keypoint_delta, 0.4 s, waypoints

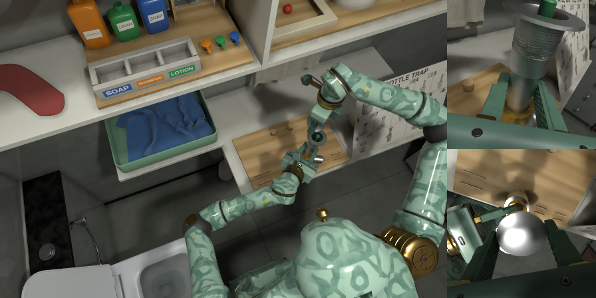R 283 790 466, 1 100 1, 59 -1 81, 57. L 291 913 435, 56 24 80, 82 1 -57, 31. Base. Camera 1898, -1 90 43, 100 1 0

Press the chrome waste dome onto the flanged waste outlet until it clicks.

R489507489504500506491501491 L500500500492499505508499494 B500500500
